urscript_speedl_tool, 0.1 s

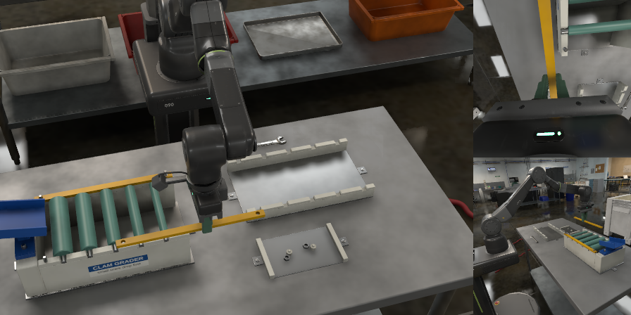R -49 999 811, 1 100 0, -27 0 96, 15. Base. Camera 1167, 1 70 71, 100 -2 0

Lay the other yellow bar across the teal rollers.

speedl(in_tool([0.220, 0.044, -0.079, 0.00, 0.00, 0.00]), a=5)
rq_move(255)
set_base([0.000, 0.000, 0.00])
